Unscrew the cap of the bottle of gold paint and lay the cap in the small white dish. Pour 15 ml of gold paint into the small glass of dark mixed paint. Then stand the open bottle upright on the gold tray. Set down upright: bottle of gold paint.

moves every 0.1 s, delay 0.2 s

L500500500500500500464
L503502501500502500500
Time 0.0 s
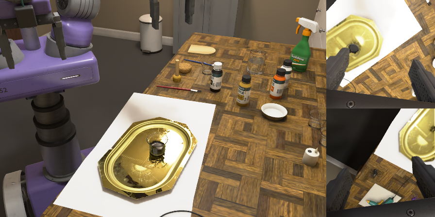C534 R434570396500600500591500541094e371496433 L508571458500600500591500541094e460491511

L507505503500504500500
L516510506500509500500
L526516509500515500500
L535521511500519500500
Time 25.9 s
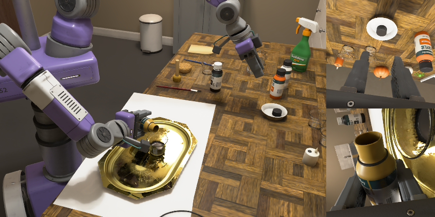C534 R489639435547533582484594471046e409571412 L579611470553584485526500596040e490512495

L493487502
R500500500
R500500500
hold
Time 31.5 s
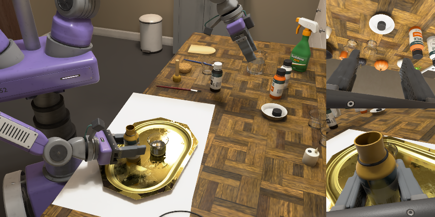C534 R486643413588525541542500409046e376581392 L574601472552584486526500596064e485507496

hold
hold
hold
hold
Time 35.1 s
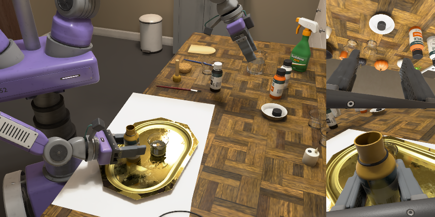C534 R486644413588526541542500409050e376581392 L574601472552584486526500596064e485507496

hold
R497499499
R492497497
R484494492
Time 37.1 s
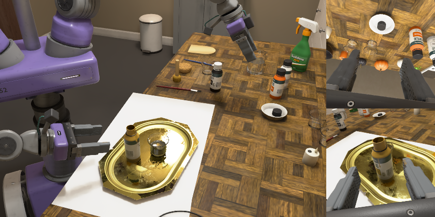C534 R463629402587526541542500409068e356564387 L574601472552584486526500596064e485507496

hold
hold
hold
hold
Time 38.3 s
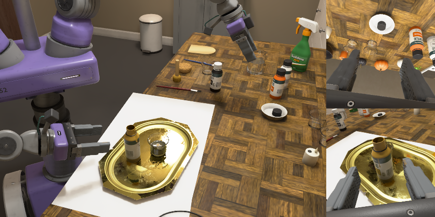C534 R463629402588526541542500409068e356564387 L574601472552584486526500596064e485507496

hold
hold
hold
hold
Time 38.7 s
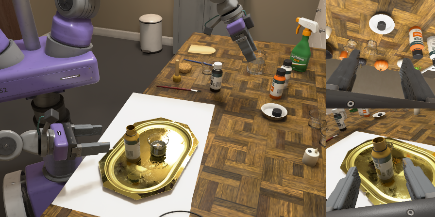C534 R463629402588526541542500409068e356564387 L574601472552584486526500596064e485507496

hold
hold
hold
hold
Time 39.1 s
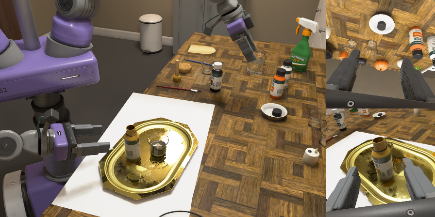C534 R463629402588526541542500409068e356564387 L574601472552584486526500596064e485507496

hold
hold
hold
hold
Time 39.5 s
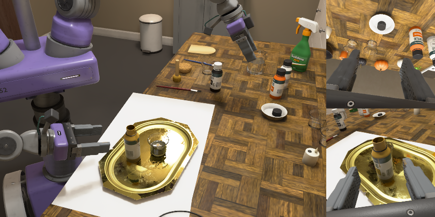C534 R463629402588526541542500409068e356564387 L574601472552584486526500596064e485507496

done
